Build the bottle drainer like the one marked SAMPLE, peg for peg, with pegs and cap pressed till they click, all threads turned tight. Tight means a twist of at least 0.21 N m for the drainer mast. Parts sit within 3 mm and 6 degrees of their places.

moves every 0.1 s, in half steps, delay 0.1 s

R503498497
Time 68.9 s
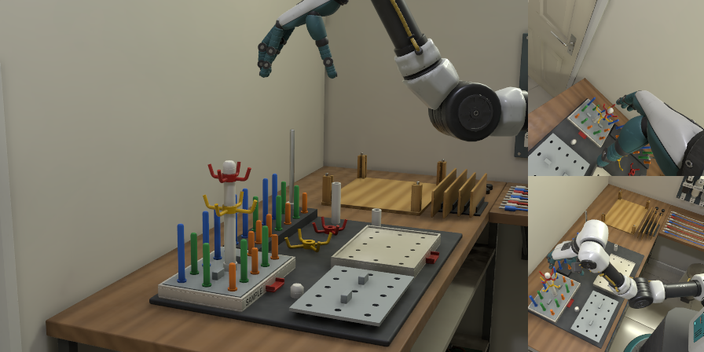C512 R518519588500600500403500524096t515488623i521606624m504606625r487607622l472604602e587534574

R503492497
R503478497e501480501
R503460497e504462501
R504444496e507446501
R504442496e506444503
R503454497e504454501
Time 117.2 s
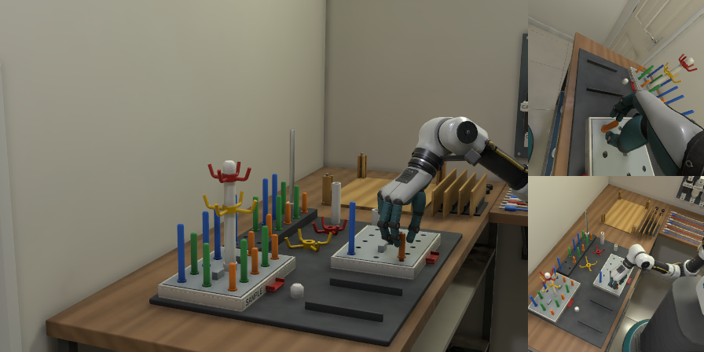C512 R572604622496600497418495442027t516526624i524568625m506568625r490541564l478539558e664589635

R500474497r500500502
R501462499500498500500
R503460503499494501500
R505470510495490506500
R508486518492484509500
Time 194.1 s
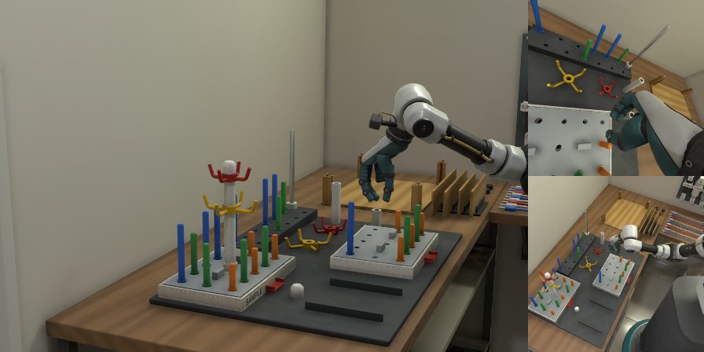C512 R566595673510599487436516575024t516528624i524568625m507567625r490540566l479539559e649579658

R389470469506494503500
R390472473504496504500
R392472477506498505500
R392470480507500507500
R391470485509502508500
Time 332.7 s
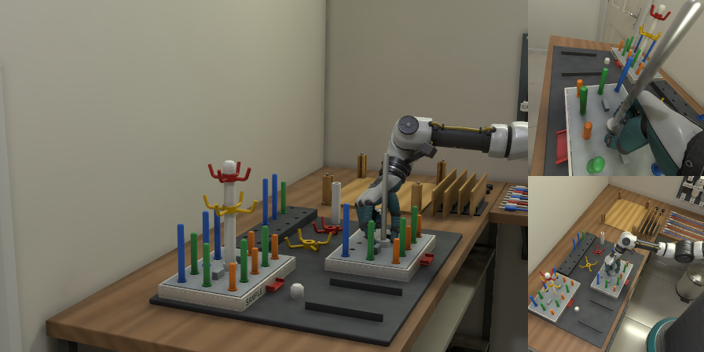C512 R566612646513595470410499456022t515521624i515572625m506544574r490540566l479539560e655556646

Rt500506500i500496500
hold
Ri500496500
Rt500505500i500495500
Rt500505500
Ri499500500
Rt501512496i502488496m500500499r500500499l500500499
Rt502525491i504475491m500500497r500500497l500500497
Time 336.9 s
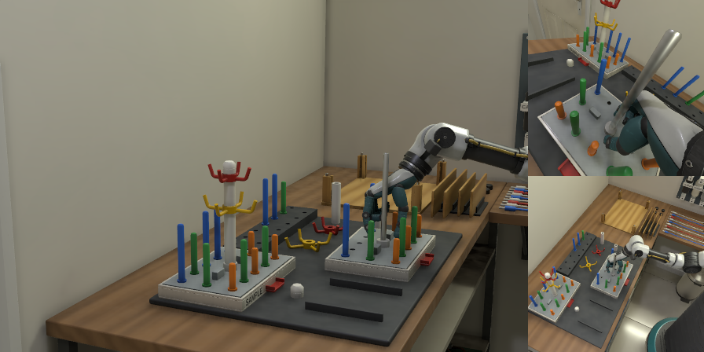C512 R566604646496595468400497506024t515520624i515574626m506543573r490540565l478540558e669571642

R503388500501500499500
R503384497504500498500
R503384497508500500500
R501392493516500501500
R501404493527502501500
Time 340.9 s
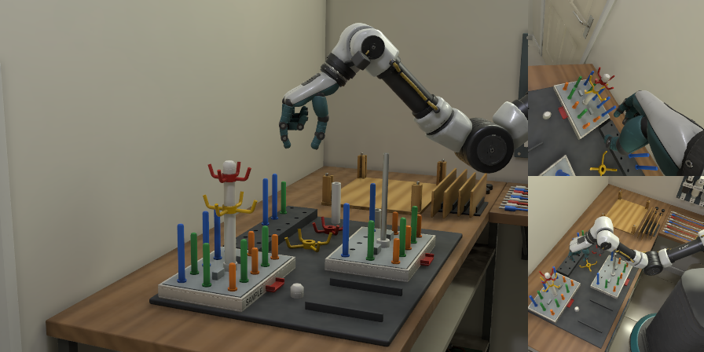C512 R521557628494600500401494490024t515520624i515574626m506543574r490540566l478539559e610558627

hold
hold
hold
hold
hold
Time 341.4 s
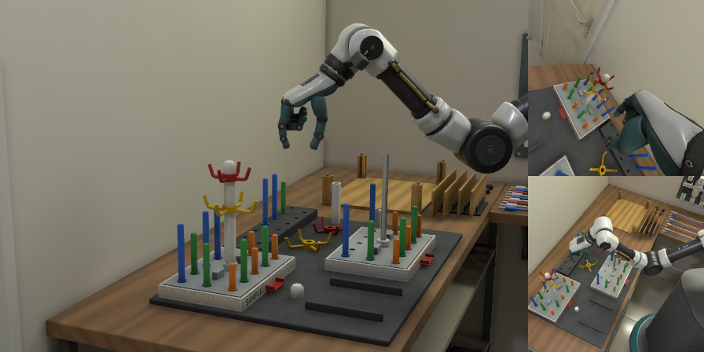C512 R521557628494600500401494490024t515520624i515574626m506543574r490540566l478539559e610558627

Rt499497501i500505501m500500505
Rt499487501i501515501m499503520
Rt500476500i504524500m498524542
Rt500473498i507525498m497555544
Rt501480497i506517497m501551529
Ri505508498m502540508
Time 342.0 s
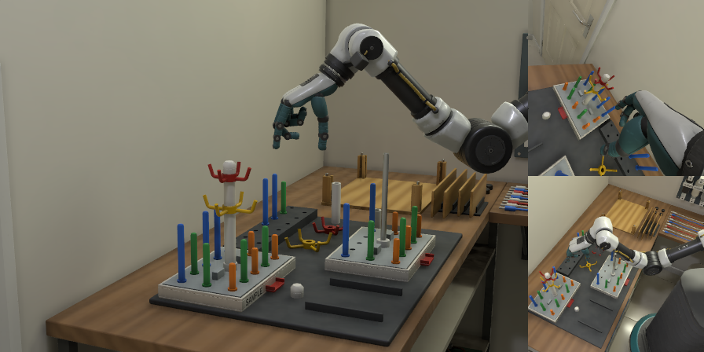C512 R521557628494600500401494490069t515498625i519598626m504565617r490540566l478539559e610558627

Rt500496499m502518500
hold
hold
hold
hold
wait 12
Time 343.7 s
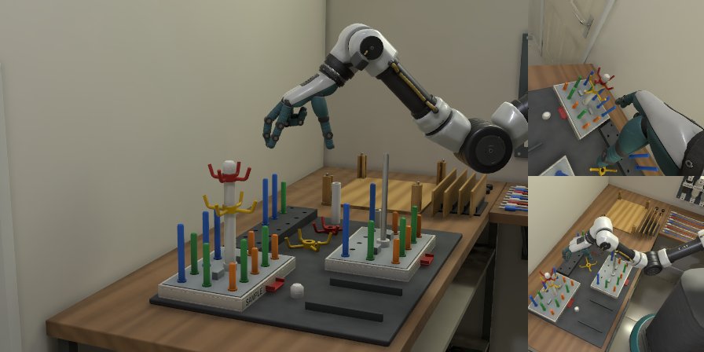C512 R521558628494600500401494490096t515488623i524604625m506606625r490540566l478539559e610558627

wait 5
R499502518500504500500t500508501i500496500m500495500
R497508541500510500500t500517501i500488500m500487500
R491516571500518500500i500490500
R488520591500524500500t500513500i500493499m500488500
R487524604500528500500t500514500i500492499m500488500
R492526608500532500500t500515500i500489500m500488500
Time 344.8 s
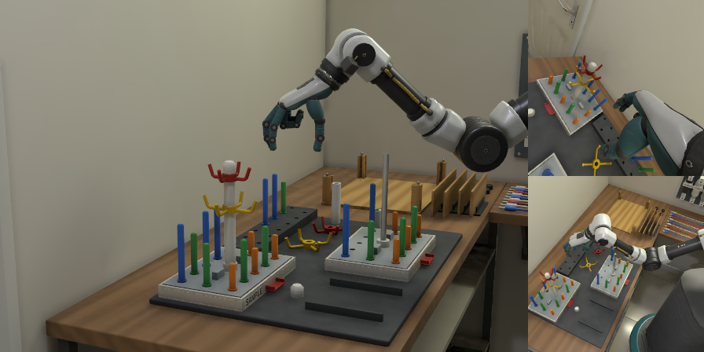C512 R519561641495600500400495501073t515505624i524592626m506593625r490540566l478539559e610559636

R496530606501532501500t500514500i500489500m500488500
R500536605501530501500t500510500i500488500m500488500
R496538606501526501500t500508500i500488500m500488500
R492538605500522500500t500501500i500489500m500490500
R486540605500518500500t500502500i500494500m500495500
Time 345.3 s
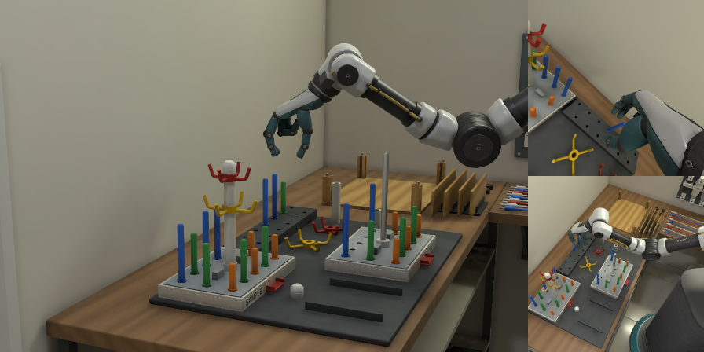C512 R516571671495600502404495528033t515524624i524572626m506572625r490540566l478539559e613558654

R484540604500514500500t500499500i500499500m501500500
R484540598501512501500t501513497i499494498m500495498r500500499l501500499
R486536591501512501500t500502500i500499500m500499500r500500501l501500500
R488530571501508501500t501513497i499492498m500493498r500500499l501500499
R491522550501504501500t500497501i500501501m500501501r500500501l500500501
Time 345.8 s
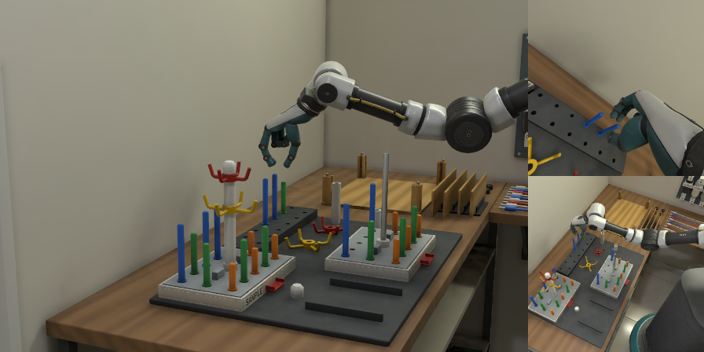C512 R512582696496600502408496539021t515530623i523566625m506566624r490540566l479539559e611551662

R496520524501502501500t500496501i501502501
R502526507i501504501
R503530497
R504532496m500501500
R503520497
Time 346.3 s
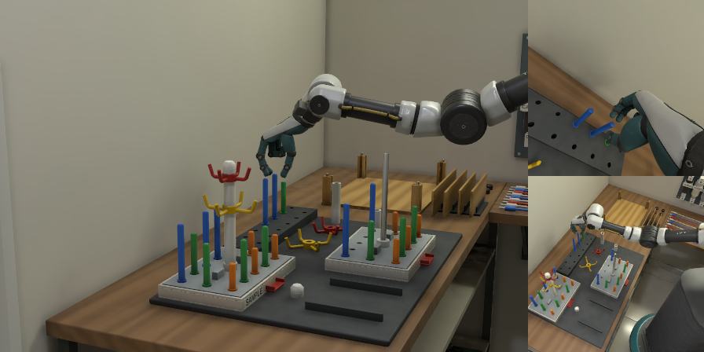C512 R511590701495600502409495541025t515527624i524567625m506567625r490540567l479539560e610550662

hold
hold
hold
hold
Rt500505500i500495500m500495500
hold
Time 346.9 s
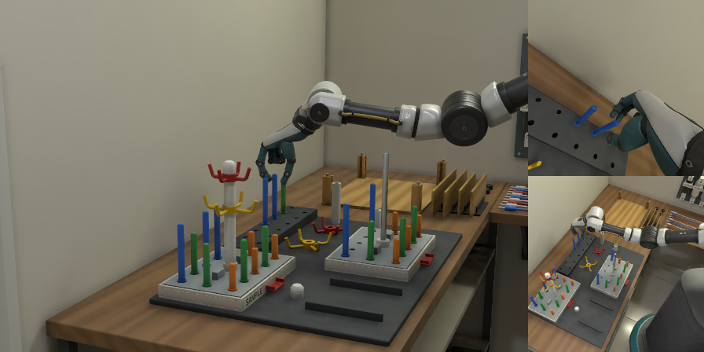C512 R511592701495600502409495541026t515527624i524567625m506567625r490540567l479539560e610550662

Ri500495500
Rt500504500i500495500m500495500
Rt500504500i500495500
Ri500495500m500495500
Rt500504500i500496500m500496500
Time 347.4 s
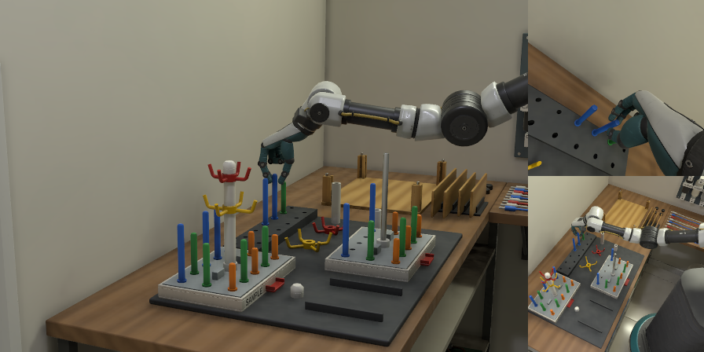C512 R511592701495600502409495541010t515534624i524559626m506559625r490540567l479539560e610550662

Rt499500500i500499500m500499500
Rt500507498i499496499m500497499r500500498l500500499
Rt501513495i498494497m500495497r500500497l500500497
R504492498t502516494i498492497m500493496l501500497
R504476498r500500497
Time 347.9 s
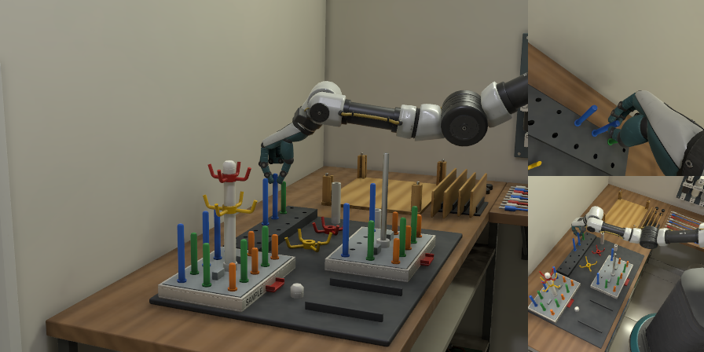C512 R511592701495600502409495541004t515537624i523555625m506557625r490540564l478539558e610550662

R504458498i499492497m499492497r500500497l501501498
R507456493l501500498
R514464485500498500500r500500497l500500498
R530474468500496500500r500500497l500500498
R548472449
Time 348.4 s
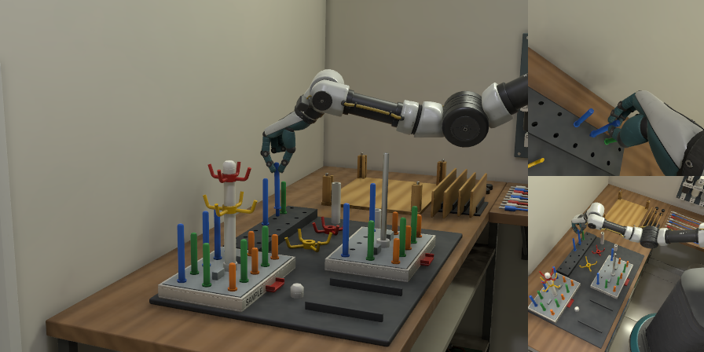C512 R512584700495600502408495540003t516538623i524555625m505556625r490540560l479540554e611551663

R567472429r500501497l500501498
R578468420500502500500
R585468418499508499500
R591470421499514499500r499501499l500501499
R596478425499518499500
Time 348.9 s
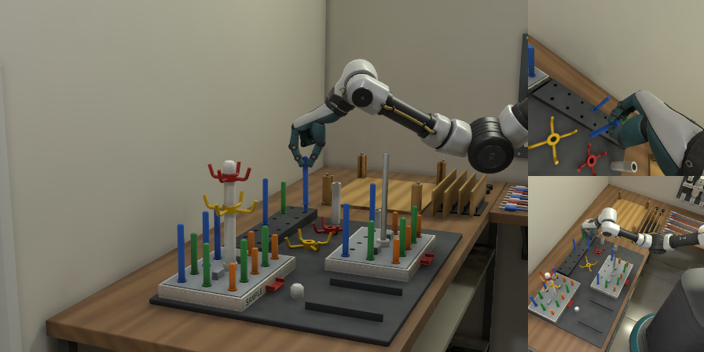C512 R532577681495600503410494544002t516538623i524554625m505556625r490541557l478541552e628568664

R599488431499518499500
R600502432499514499500t501513495r500501499
R597512432499510499500
R582520440500508497500
R564522450500508497500
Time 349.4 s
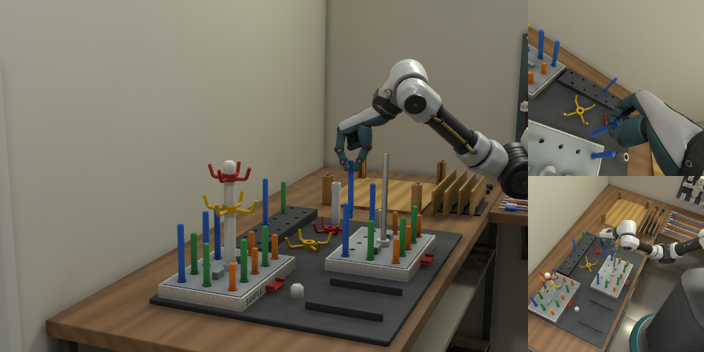C512 R555578665495600503416494553002t516538623i524554625m505556625r490542556l478542551e642580655

R537526466
R515526484500504500500
R504518496
hold
hold
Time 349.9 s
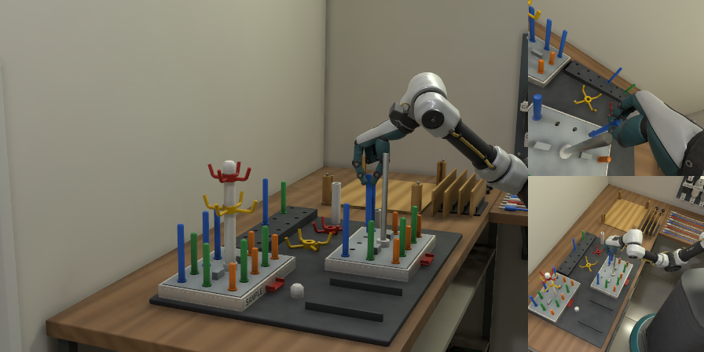C512 R560584661495600503418494556002t516538623i524554625m505556625r490542556l478542551e647584650

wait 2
R500496497
R500498497
R497502497503500500500
R496508499507500501500t500513496m500492496r500501499
hold
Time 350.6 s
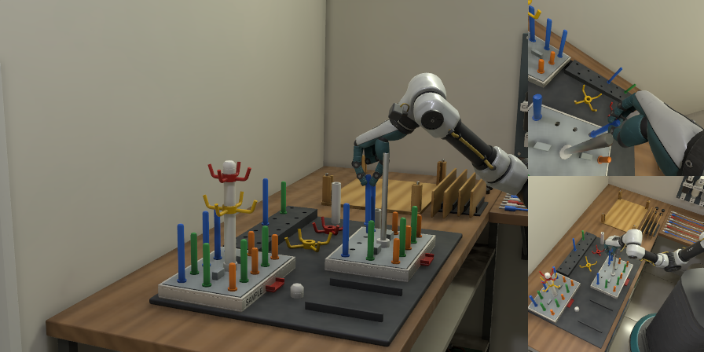C512 R560584661495600504417494556002t516538623i524554625m505556625r490542556l478542551e647584649

R500500497
hold
hold
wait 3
R499496499
hold
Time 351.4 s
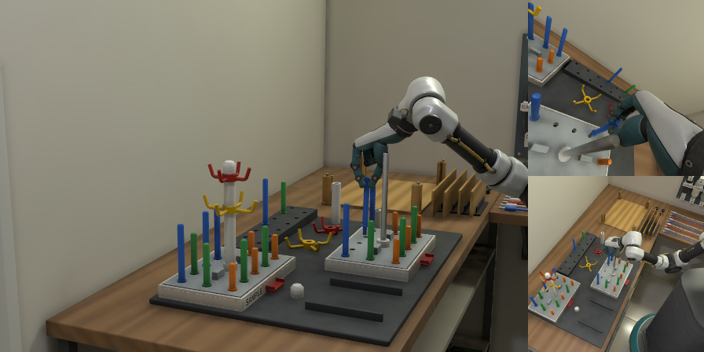C512 R559585661495600506417492556003t515538624i524554625m506556625r490543556l478542551e647584647

hold
hold
R504498496
R507500496
R505500494
R504498496
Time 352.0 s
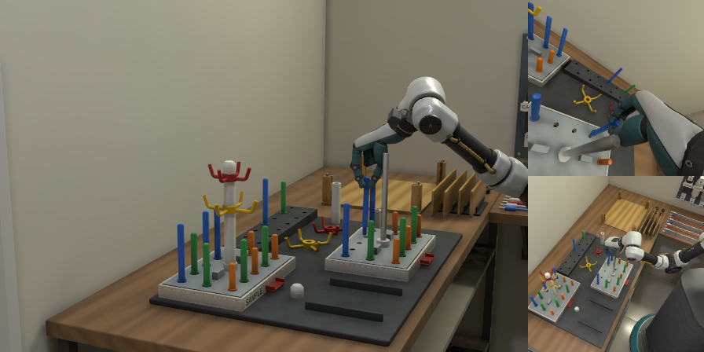C512 R560585661495600506417492556003t515538624i524554625m506556625r490543556l478542551e648585647

R503502497
R501508499
R500518497
R500524497
hold
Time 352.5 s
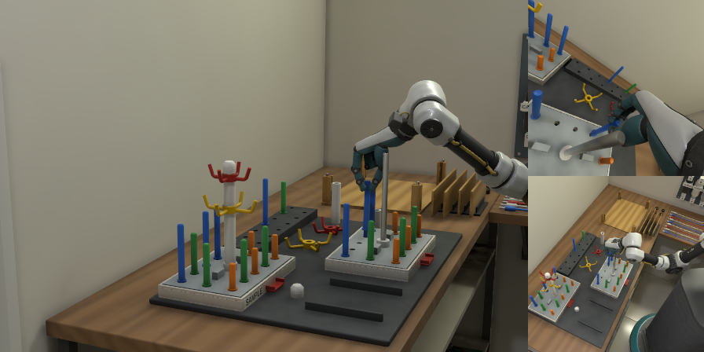C512 R560588661495600506418492556002t515538624i524554625m506556625r490543556l478542551e650585647

R501506499
hold
hold
hold
hold
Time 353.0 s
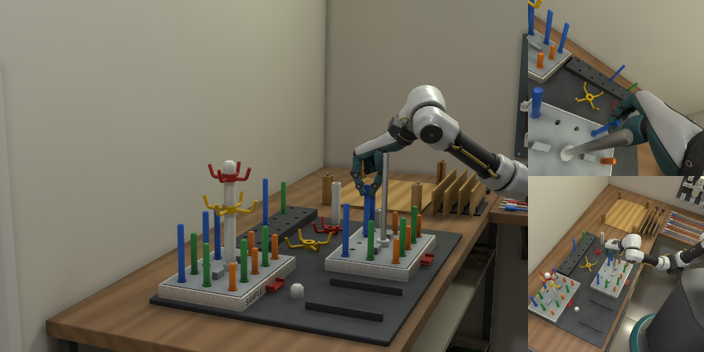C512 R560589661495600506417492556004t515537624i524555625m505557625r490543556l478542551e650585647

Rt500507498i499497499m500496498
Rt500501500i500499500m500499500
Rt500498500i500502500m500502500
Rt500496500i500504500m500504500
Rt500490500i500511500m500510500r500499502l500499502
Rt500490500i501513500m500511500r500496503l500498504
Rt500493500i500509500m501507500r500498506l500499503
Ri499503500m501502500r500499504l501498503
Rr500500503l501498503
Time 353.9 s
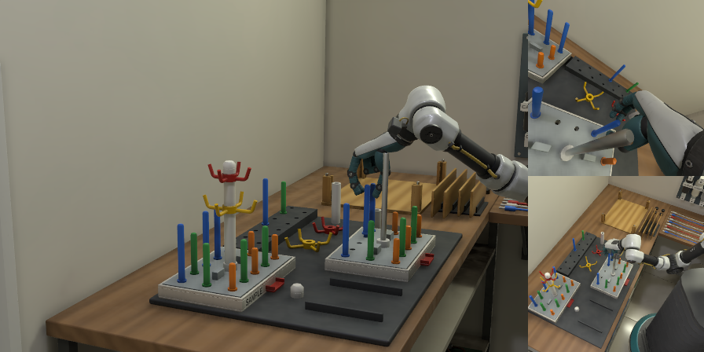C512 R560589661495600506417492556027t515527624i525568625m506568625r490540560l478540555e650585647

Rr500500502
R503486497r500500502l500500502
R503472497r500500502
R503460497500498500500r500500502l501500501
R504458498500496503500r500500502l501500502
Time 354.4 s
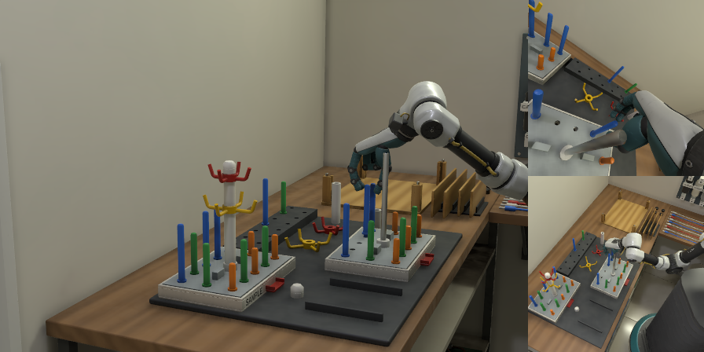C512 R560585660495600506417492556027t515526624i523567625m506568625r490540564l479538558e648585647

R511466500500490506500r500500502
R521484501502484510500l500501501
R527498501502480513500
R524502501502482513500
R520500499502486510500
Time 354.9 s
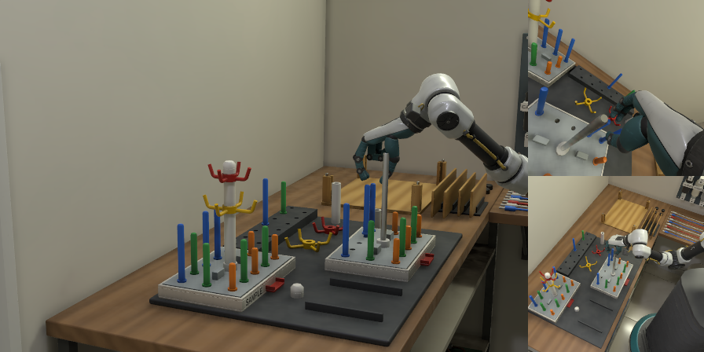C512 R563582661487599506412486546027t515526624i523567625m506568625r490540566l479539560e654585654

R514500497502490507500
hold
R501498496
R500498497500498500500
hold
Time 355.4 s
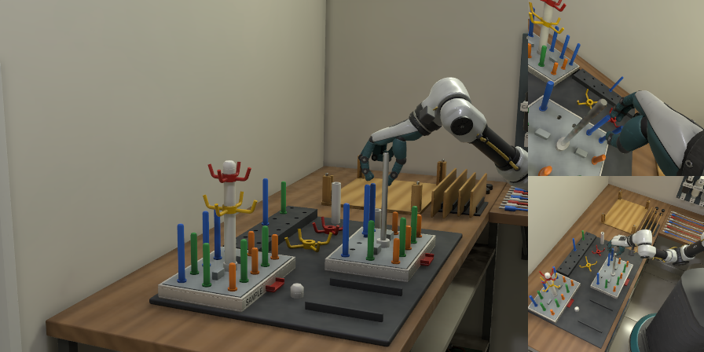C512 R565582661482598506410482540027t515526624i523567625m506568625r490540566l479539560e661584660

R501498499500500500500
hold
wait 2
R500508497
R500518497
R500522497
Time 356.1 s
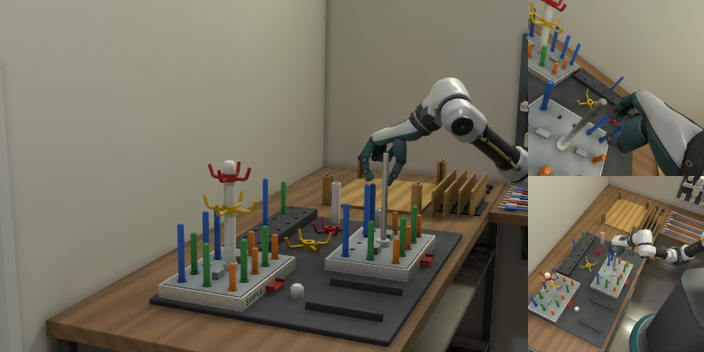C512 R566584661483598506410482540027t515526624i523567625m506568625r490540566l479539560e662585660

R500518497
R500524497i500500501
R500530500
R500534500i500499501
R499532499
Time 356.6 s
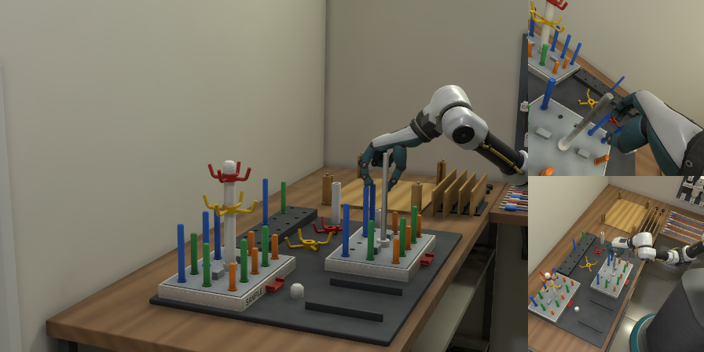C512 R565586661480598506411480540028t515526624i524569625m506568625r490540566l479539560e664585660

R500534497i500498500
R500530497
R500512500i500497500
R500494500i500497501
R499492499i500496501
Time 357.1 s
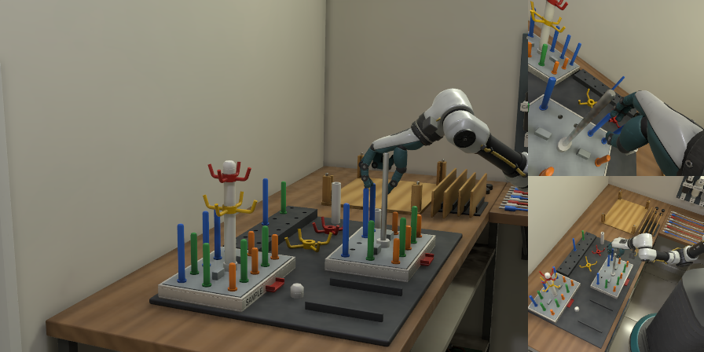C512 R565586661479598506411478540027t515526624i524569625m506568625r490540566l479539560e665585660

R500492497
Ri500499500
hold
Ri500502499
hold
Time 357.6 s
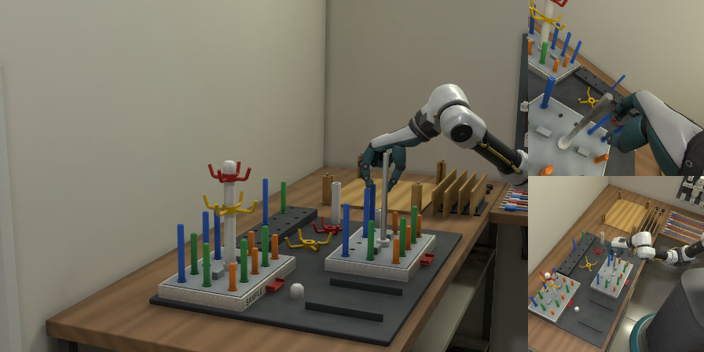C512 R565586661482598506410482540026t515526624i524565626m506568625r490540566l479539560e663585660

R499496499
R499486499
R499476499
R490478507500502500500
R479486519501506499500
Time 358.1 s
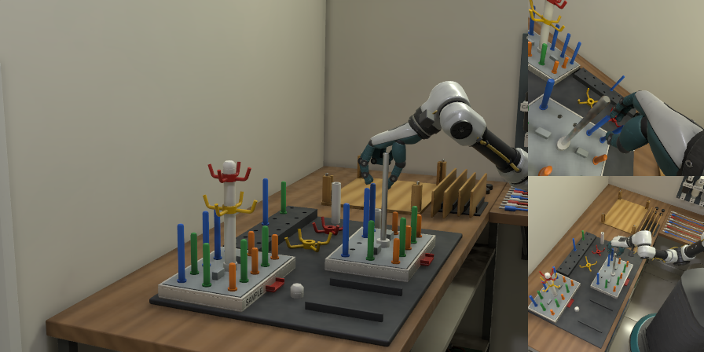C512 R565584661482598506410482540027t515526624i524567625m506568625r490540566l479539560e662584661

R462494541503512497500
R444496557501514496500
R430498571501516496500
R423496579503520494500
R420490579501524493500
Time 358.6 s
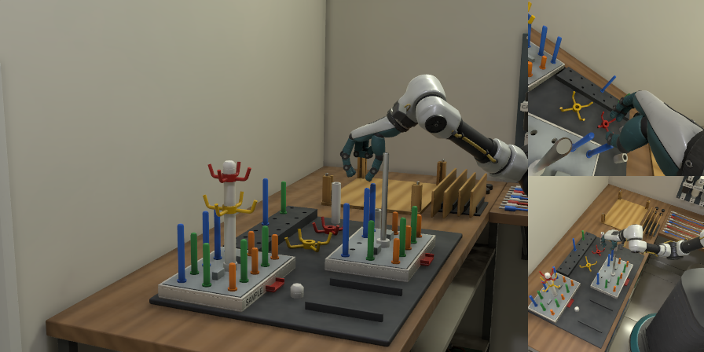C512 R552582675487599508415484550027t515526624i524567625m506568625r490540566l479539560e647577668

R419486574503526491500
R418488572503522491500
R417494573503516489500
R421510577501506490500
R430524577503496491500
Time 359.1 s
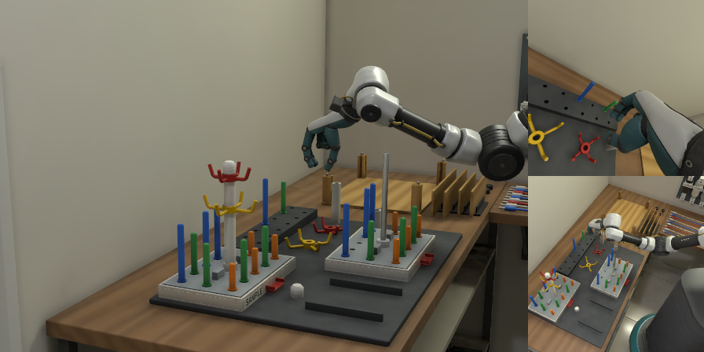C512 R534581692496599510423490563027t515526624i524567625m506568625r490540566l479539560e628568665

R440534572503490494500
R447534565503488497500
R456532552503488497500
R467528538501490499500
R481528520503494500500
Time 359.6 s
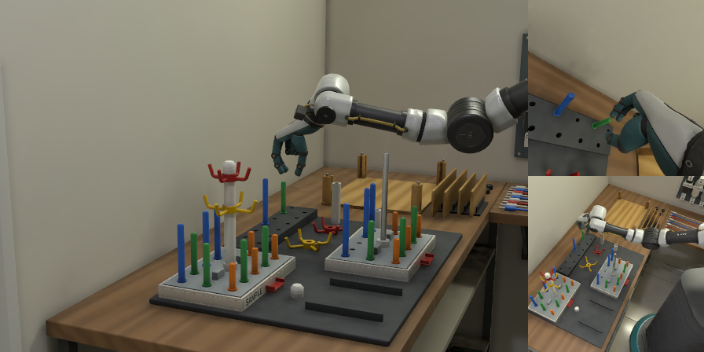C512 R518590711502599511419496558027t515526624i524567625m506568625r490540566l479539560e611550663

R493530507
R500532497501498501500
R504532496
R504524496
hold
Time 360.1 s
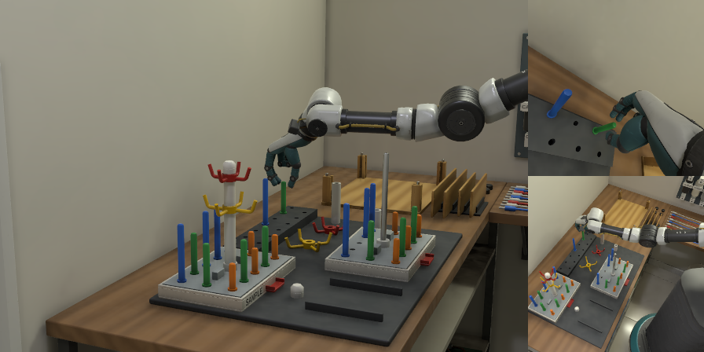C512 R515598713502599511417495556027t515526624i524567625m506568625r490540566l479539560e609548661

R503498497
hold
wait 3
R506494497
hold
R507494498
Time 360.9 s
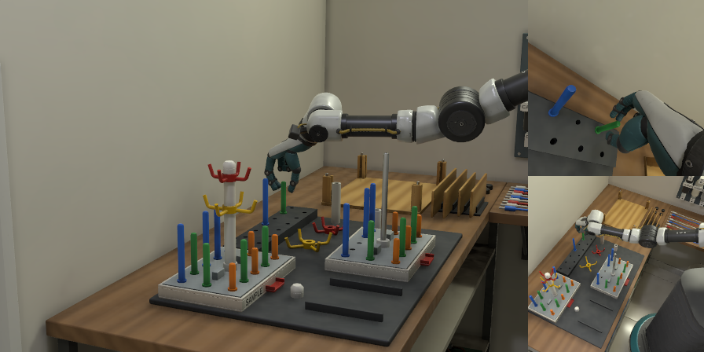C512 R516599713502599511417495556027t515526624i524567625m506568625r490540566l479539560e609548661

hold
hold
hold
Rt500504500i500496500m500496500
hold
Ri500496500m500495500
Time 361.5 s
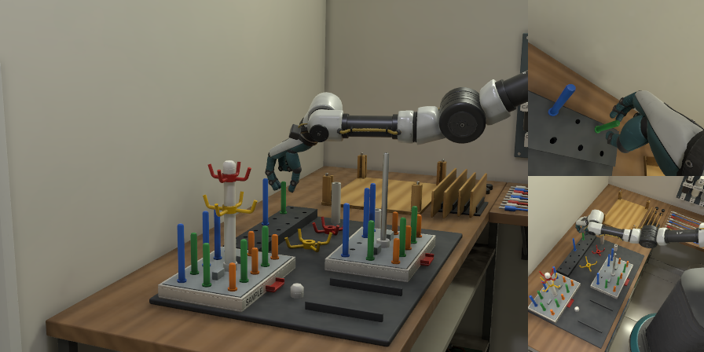C512 R516599713502599511417495556023t515528624i524565625m506566625r490540566l479539560e609548661

Rt500503500i500496500m500495500
Rt500503500i500496500m500495500
Rt500503500i500496500m500495500
Rt500503500i500496500m500495500
Rt500503500i500496500
